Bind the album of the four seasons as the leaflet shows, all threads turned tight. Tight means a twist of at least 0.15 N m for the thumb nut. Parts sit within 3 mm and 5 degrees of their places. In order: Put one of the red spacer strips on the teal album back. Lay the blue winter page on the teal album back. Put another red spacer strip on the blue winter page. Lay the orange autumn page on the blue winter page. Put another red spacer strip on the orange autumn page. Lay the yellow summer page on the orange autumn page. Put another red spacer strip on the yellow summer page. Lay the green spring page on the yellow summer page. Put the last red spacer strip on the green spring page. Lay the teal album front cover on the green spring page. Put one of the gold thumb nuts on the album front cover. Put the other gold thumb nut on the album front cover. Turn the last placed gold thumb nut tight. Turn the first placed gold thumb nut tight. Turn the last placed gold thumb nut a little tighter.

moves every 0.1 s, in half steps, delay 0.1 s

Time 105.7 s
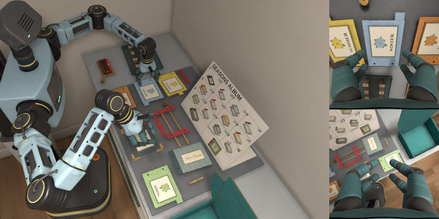C553 R497703370550587499498500400022t519481631i519519631m481519631r481480631e431687313 L490760496500600500408500461078t519547631i519453631m481453631r481547631e427698539

L502552500
L500568500500498500500
L500568502
L498560502
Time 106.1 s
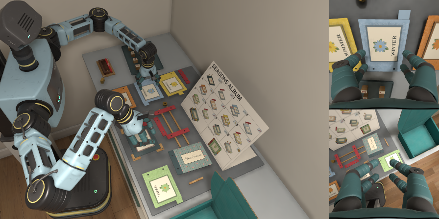C553 R497703370550587499498500400022t519481631i519519631m481519631r481480631e431687313 L491769495500600500408500461078t519547631i519453631m481453631r481547631e428701538

L498540500
L498520500
L498506500
hold
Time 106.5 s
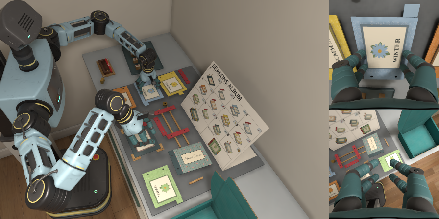C553 R497703370550587499498500400022t519481631i519519631m481519631r481480631e431687313 L491776496500600500408500460078t519547631i519453631m481453631r481547631e429704537

hold
Lt500494500i500506500m500506500r500495500
Lt500488500i500512500m500512500r500489500
Lr500489500
Lt500494500i500511500m500511500r500489500
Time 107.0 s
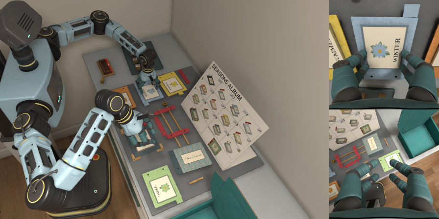C553 R497703370550587499497500400022t519481631i519519631m481519631r481480631e431687313 L491776496500600500408500460066t519540631i519458631m481459631r481542631e429704537

Lt500494499i500509499m500510499r500492499
Lt500487498i500520497m500520497r500481497
Lt500481497i500528495m500529495r500472495
L498496500
L498490502
L498480500
L498472502
L498464500
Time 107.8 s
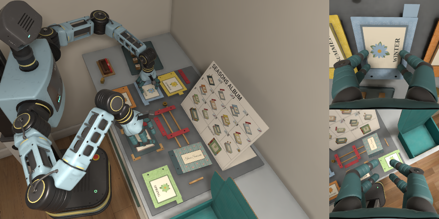C553 R497703370550587499498500400022t519481631i519519631m481519631r481480631e431687313 L491775496500600500408500460064t519540631i519459631m481459631r481540631e428704537

L498464502
L498474500
L498486500
hold
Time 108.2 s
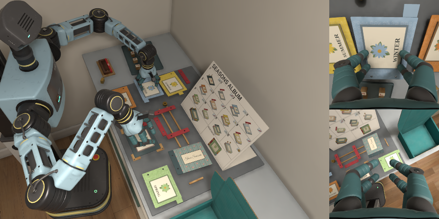C553 R497703370550587499498500400022t519481631i519519631m481519631r481480631e431687313 L491769496500600500408500460064t519540631i519459631m481459631r481540631e428701538

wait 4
L498500502
L499500504
hold
hold
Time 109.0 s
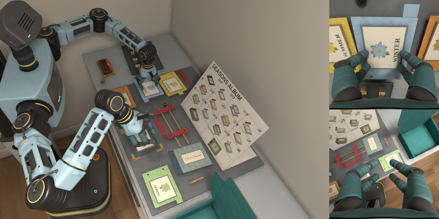C553 R497703370550587499498500400022t519481631i519519631m481519631r481480631e431687313 L491769496500600500408500460064t519540631i519459631m481459631r481540631e428701538

hold
L498484461
L498468420
L497460381
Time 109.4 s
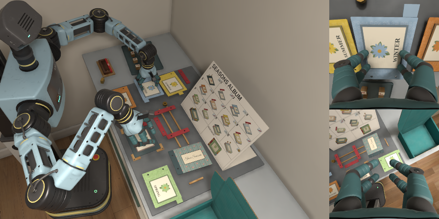C553 R497703370550587499498500400022t519481631i519519631m481519631r481480631e431687313 L491768493500600500408500460064t519540631i519459631m481459631r481540631e429701537

L496464365
L496470356500498500500
L496474354
L496480354
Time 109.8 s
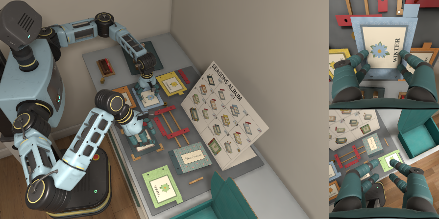C553 R497703370550587499497500400022t519481631i519519631m481519631r481480631e431687313 L491762469500600501408500460064t519540631i519459631m481459631r481540631e437700526

L496486354
L496492354498498498500
L496496354
L498502355
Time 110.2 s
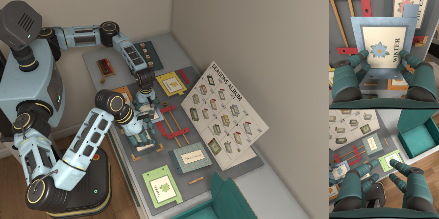C553 R497703370550587499497500400022t519481631i519519631m481519631r481480631e431687313 L491760444500600501409500459064t519540631i519459631m481459631r481540631e446699508

L498506357
L497510369
L496516389
L496526426498498498500
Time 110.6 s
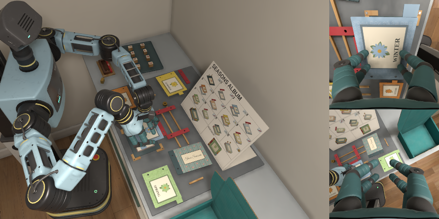C553 R497703370550587499497500400022t519481631i519519631m481519631r481480631e431687313 L491761419500600501409500458064t519540631i519459631m481459631r481540631e448700485

L498532461
L500524488
L500512498
L500502502500500500500
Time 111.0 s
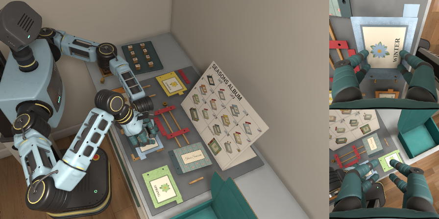C553 R497703370550587499497500400022t519481631i519519631m481519631r481480631e431687313 L491766411500600500409500458064t519540631i519459631m481459631r481540631e447703474

hold
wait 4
L497498504
hold
hold
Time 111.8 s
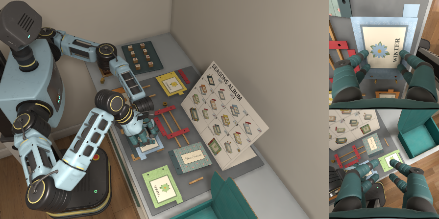C553 R497703370550587499498500400022t519481631i519519631m481519631r481480631e431687313 L491766411500600501409500458064t519540631i519459631m481459631r481540631e446703473

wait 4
L487498516
L476500528
L470500537
L472500537
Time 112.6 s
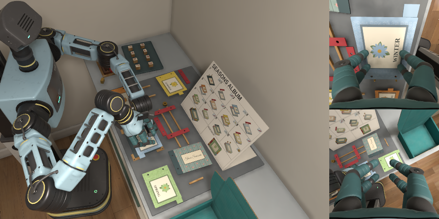C553 R497703370550587499498500400022t519481631i519519631m481519631r481480631e431687313 L489766414500600501409501458064t519540631i519459631m481459631r481540631e447703477

L478500530
L484500521
hold
L493498505
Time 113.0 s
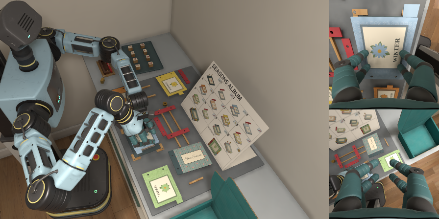C553 R497703370550587499498500400022t519481631i519519631m481519631r481480631e431687313 L485766419500600501409500458064t519540631i519459631m481459631r481540631e448703485

L495500503
L498502502
L498504502
L498506502
L498506502
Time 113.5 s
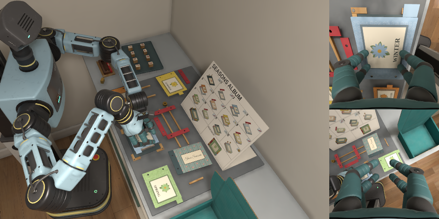C553 R497703370550587499498500400022t519481631i519519631m481519631r481480631e431687313 L485767419500600501409500458064t519540631i519459631m481459631r481540631e448703485

L498508502
L498508502
L498508500
L500506502
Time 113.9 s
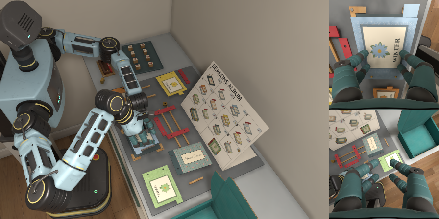C553 R497703370550587499498500400022t519481631i519519631m481519631r481480631e431687313 L485768419500600501409500458064t519540631i519459631m481459631r481540631e448704485

hold
L499502506
L497502505
L495502503
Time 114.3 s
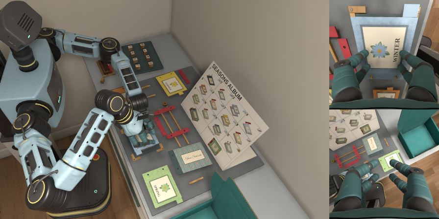C553 R497703370550587499498500400022t519481631i519519631m481519631r481480631e431687313 L485769419500600501409500458064t519540631i519459631m481459631r481540631e448704485

hold
L494500499
L496502499
hold
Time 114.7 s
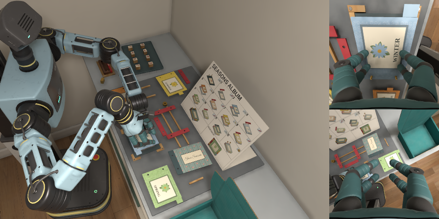C553 R497703370550587499497500400022t519481631i519519631m481519631r481480631e431687313 L485770419500600501409500458064t519540631i519459631m481459631r481540631e448704485

L500504502
L500508502
L500512502
L498514502
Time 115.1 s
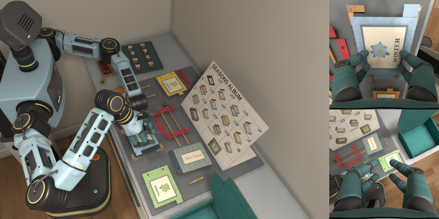C553 R497703370550587499498500400022t519481631i519519631m481519631r481480631e431687313 L485771419500600501409500458064t519540631i519459631m481459631r481540631e448705485

L497516504
L497518504
L498518502
L498514502
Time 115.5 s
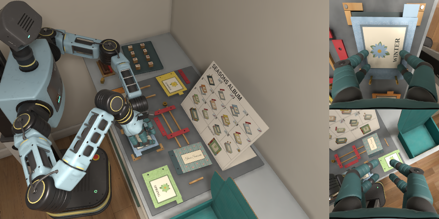C553 R497703370550587499498500400022t519481631i519519631m481519631r481480631e431687313 L485774419500600501409500458064t519540631i519459631m481459631r481540631e448706485

L498508502
L498504502
hold
hold
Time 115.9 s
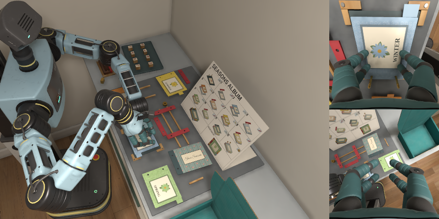C553 R497703370550587499498500400022t519481631i519519631m481519631r481480631e431687313 L485776419500600501409500458064t519540631i519459631m481459631r481540631e448707484

hold
Rr500501500 Lt500483498i500525496m500526496r500476496
Lt500493500i500513499m500513499r500488499
Lt500504500i500498500m500498500r500502500
Lt500508500i500493500m500493500r500508500
Lt500509500i500492500m500492500r500509500
Lt500507500i500492500r500509500
Lt500502500i500496500m500497500r500504500
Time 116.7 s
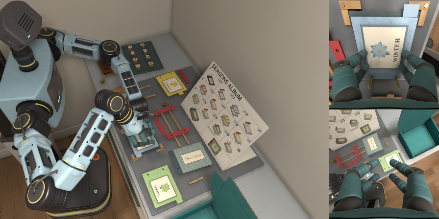C553 R497703370550587499498500400022t519481631i519519631m481519631r481481631e431687313 L485776419500600501409500458075t519546631i519455631m481455631r481545631e448707484

Li500499500r500501500
Lt500499500r500499500
hold
R499504514500506500500 L498486502
R503518535500516502500 L498464502
R509536567499530504500 L491440513
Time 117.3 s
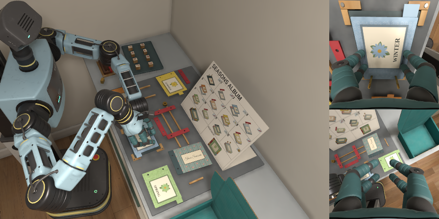C553 R497703370550587499497500400022t519481631i519519631m481519631r481481631e431687313 L485776419500600501409500458080t519548631i519452631m481452631r481548631e448707484

R514554595501542506500 L483426533
R516566613501552506500 L467428563
R517578622503556507500 L453440593
R518586624503558505500e594500625 L439456612
